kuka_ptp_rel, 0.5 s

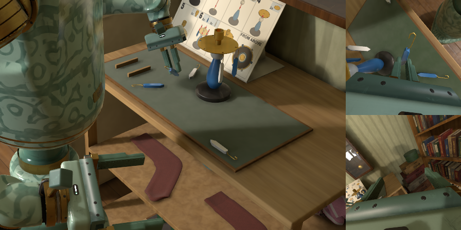R joints -52 46 41 125 -40 32 -86, 359 -391 1085, 87 49 -7, 46 -85 -25, 110. L joints -33 20 37 117 88 -93 94, 240 426 836, 39 -28 -88, -92 -4 -39, 13. Torso joints 388. Base. Camera 513 -1008 1656, -15 81 -56, 98 21 4

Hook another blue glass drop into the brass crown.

R: PTP_REL {A1 -0.12, A2 0.06, A3 0.19, A4 0.14, A5 0.03, A6 -0.10, A7 0.17}
L: PTP_REL {A1 1.50, A2 -5.26, A3 1.64, A4 -3.49, A5 15.05, A6 5.88, A7 18.67}
L: GRIP(0.1)
SET_torso({t1 -0.9})
